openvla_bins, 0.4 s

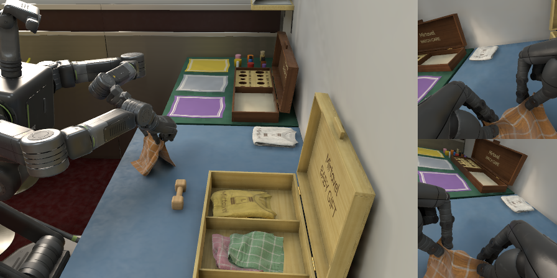R -163 2 1386, -14 66 74, 79 -38 48, 0, tips 15 36 125, 23 50 126, 6 49 125, -10 43 55, -22 42 51. L -213 -27 1442, 27 95 16, -88 31 -36, 0, tips 17 -35 125, 24 -48 125, 7 -50 125, -10 -43 55, -22 -42 51. Base. Camera 1561, -1 -88 -47

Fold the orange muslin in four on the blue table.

128 127 127 128 128 128 0 128 128 128 128 128 128 128 128 128 128 128 128 128 128 128 129 127 127 128 128 128 0 128 128 128 128 128 128 128 128 128 128 128 128 128 128 128 128 128 128
